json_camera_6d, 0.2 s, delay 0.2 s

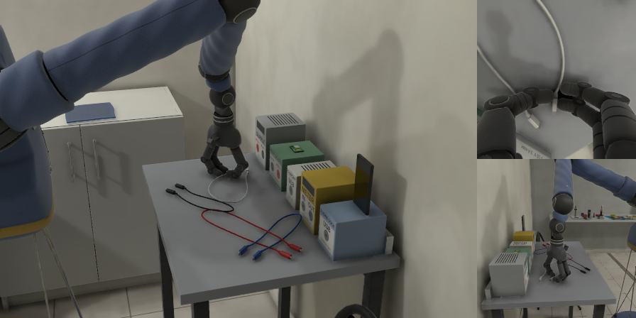R -39 51 1786, 3 90 44, -84 -22 50, 6, tips 0 -16 158, 15 15 159, -15 12 160. Camera 778, 0 -91 -41
{"arm": {"position": [-0.039, 0.051, 1.786], "rotation": [-0.544, 0.385, -0.746, -0.839, -0.222, 0.497], "gripper": 0.006, "thumb": [0.000, -0.016, 0.158], "index": [0.015, 0.015, 0.159], "middle": [-0.015, 0.012, 0.160]}}

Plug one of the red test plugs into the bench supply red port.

{"arm": {"position": [-0.039, 0.054, 1.786], "rotation": [-0.543, 0.387, -0.745, -0.839, -0.219, 0.497], "gripper": 0.007, "thumb": [0.000, -0.018, 0.158], "index": [0.015, 0.010, 0.160], "middle": [-0.015, 0.013, 0.160]}}
